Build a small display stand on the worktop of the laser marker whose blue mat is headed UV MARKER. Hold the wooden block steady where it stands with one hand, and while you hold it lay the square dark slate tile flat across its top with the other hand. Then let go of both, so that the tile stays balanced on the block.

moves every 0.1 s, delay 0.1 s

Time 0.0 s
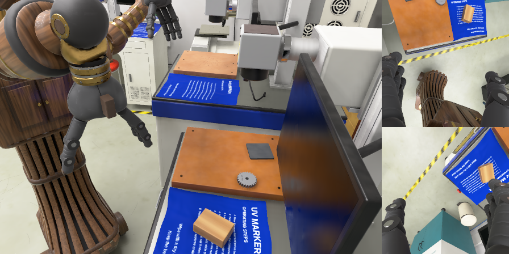C536 R460585351500600500579500561126t500425645i523574647m500574647r477574647e390556391 L478570477517590460457470415126t500576645i523426647m500426647r477426647e460562573

hold
Li500498499r500498499
Li500490495r500490495
Li500486493r500486493
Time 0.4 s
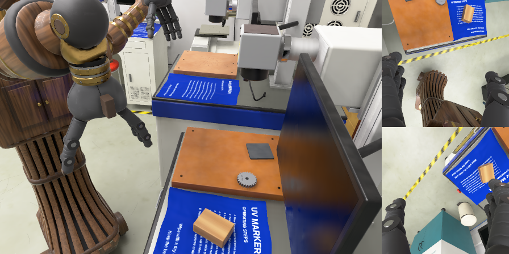C536 R460585351500600500579500561126t500425645i523574647m500574647r477574647e390556391 L478570477517590460457470415126t500576645i523425646m500426647r477425646e460562573

R500500500 Li500480489r500480489
Li500485491r500485491
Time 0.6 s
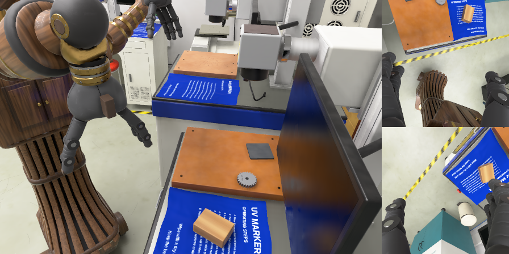C536 R460585351500600500579500561126t500425645i523574647m500574647r477574647e390556391 L478570477517590460457470415126t500576645i523416642m500426647r477416642e460562573

Li500487491r500487491
L499499500i500491492r500491492
